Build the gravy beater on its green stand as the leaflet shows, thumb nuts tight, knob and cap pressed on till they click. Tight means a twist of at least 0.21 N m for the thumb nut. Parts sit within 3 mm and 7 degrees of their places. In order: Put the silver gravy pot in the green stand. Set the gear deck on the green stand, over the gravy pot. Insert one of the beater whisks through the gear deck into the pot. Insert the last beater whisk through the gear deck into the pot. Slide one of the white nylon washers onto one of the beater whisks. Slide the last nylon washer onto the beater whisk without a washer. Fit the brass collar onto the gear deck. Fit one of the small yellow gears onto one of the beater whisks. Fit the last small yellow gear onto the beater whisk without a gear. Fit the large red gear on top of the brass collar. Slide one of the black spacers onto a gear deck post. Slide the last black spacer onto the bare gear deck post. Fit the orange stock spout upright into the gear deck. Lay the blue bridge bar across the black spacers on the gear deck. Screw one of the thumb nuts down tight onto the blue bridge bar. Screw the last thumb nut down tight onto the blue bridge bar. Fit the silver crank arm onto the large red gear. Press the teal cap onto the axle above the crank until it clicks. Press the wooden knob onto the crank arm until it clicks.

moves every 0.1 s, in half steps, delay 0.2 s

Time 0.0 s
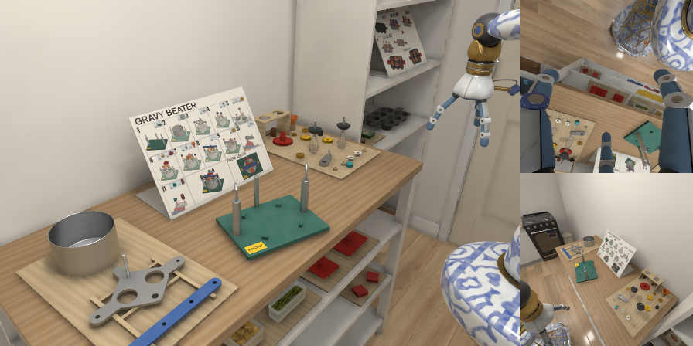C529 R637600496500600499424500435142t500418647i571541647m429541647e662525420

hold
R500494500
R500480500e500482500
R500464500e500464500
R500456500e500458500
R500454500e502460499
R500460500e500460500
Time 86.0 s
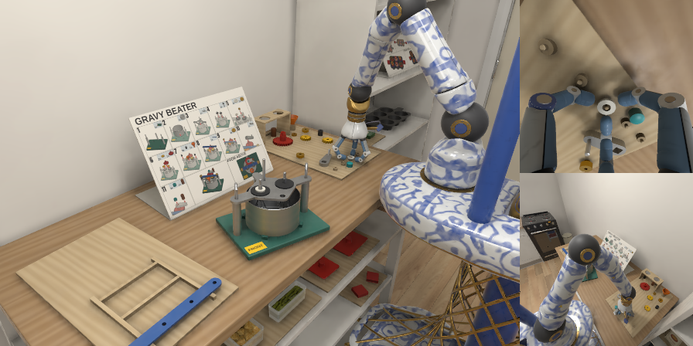C529 R583659570500600500464500407035t500474633i522513633m478513633e596527528

Rt500503500i495497500m504498500
Rt500503500i495497500m504498500
Rt500503500i495497500m504497500
Rt500499499i499499499m501500499
Rt500502498i495497496m504498497
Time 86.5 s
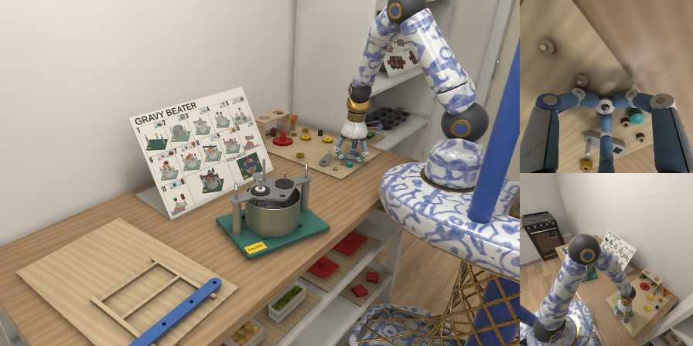C529 R583659570500600500464500407022t500480633i515509633m483510633e596527528

Rt500506496i492495493m508495494
Rt500508495i490494492m510494493
Ri491495494m509495494
Rt500507496m508495495
Ri493496497
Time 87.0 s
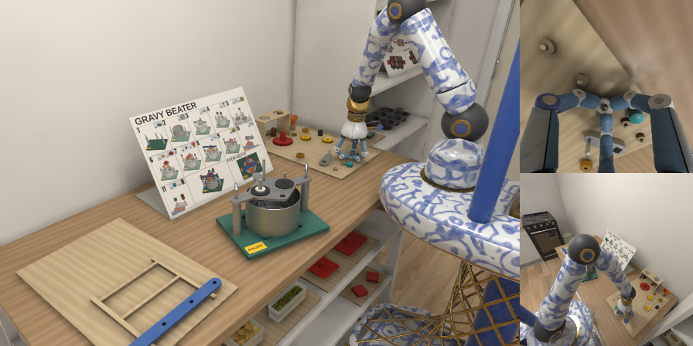C529 R583659570500600500464500407018t500481632i512507630m485508631e596527528

hold
R500498500
R499480498e500492479
R494460492500498500500e508482464
R470454469500488500500
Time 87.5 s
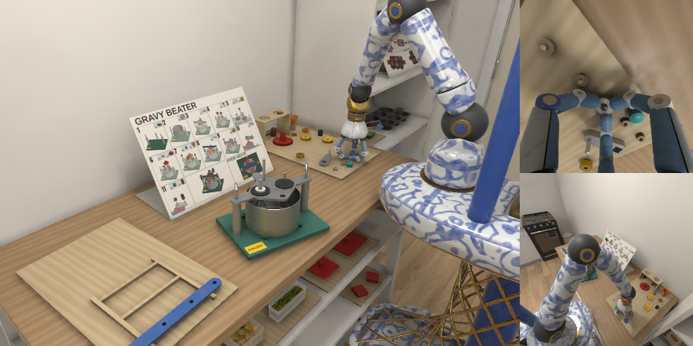C529 R583658570500600500463500407017t500481632i512507631m485508631e596527527

R444458446500480500500
R430462433499476498500
R425462427499474498500
R425462427500472500500
R427464428500472500500
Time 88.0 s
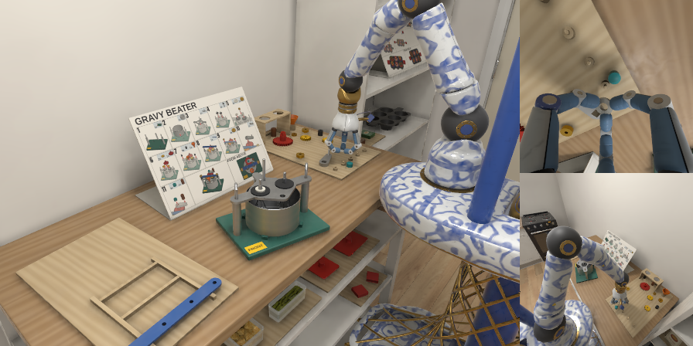C529 R570646558500600500479500402017t500481632i512507631m485508631e599522514

R426464426498472501500
R426464426498474501500t500508494i493495496m507495496e497498465
R426464424498474501500
R429464422498472501500
R434464422498472501500
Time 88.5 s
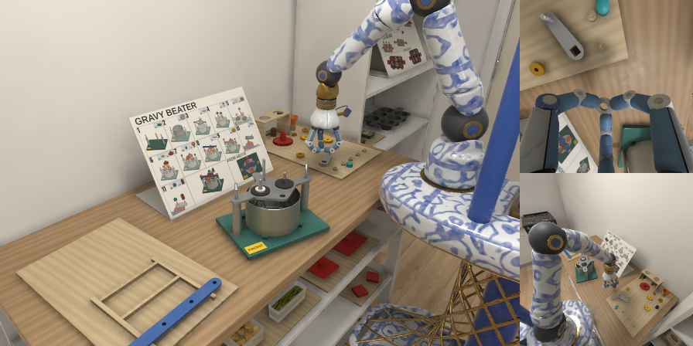C529 R549636537500600501505501400017t500481632i513507631m485508631e600519503

R436464418500472500500
R440464412500472500500
R444464412498472501500
R452464410498472501500e489506472
R456464405498472501500e490506469
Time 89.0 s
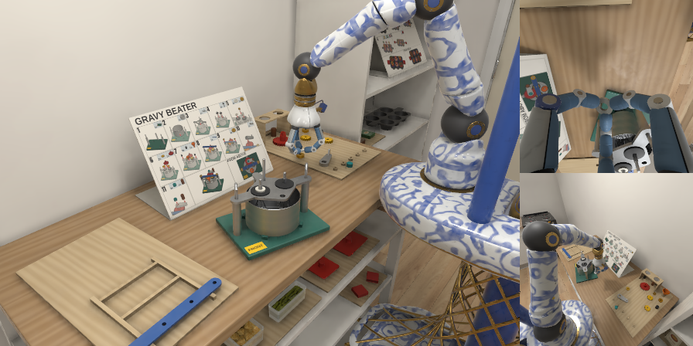C529 R531626514500600501532501405017t500481632i513506631m485508631e598520496

R463466402498472501500e494506472
R472470401498474501500i494496497m506495497
R475476402500474500500
R478484408500476500500
R484502436498484501500
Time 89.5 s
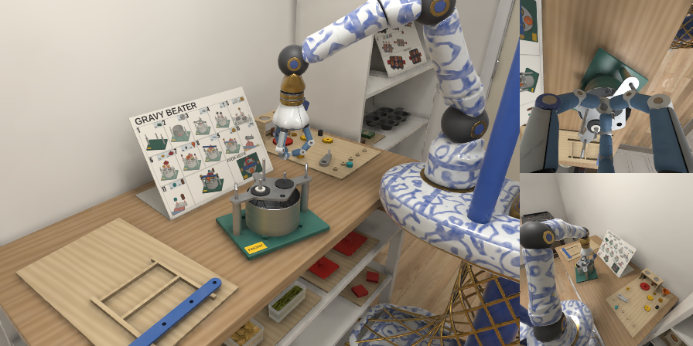C529 R521616488500600500555500417017t500481632i513507631m485508631e596521488

R492518468498492501500
R496514488498496501500
R500506496
hold
R501500502
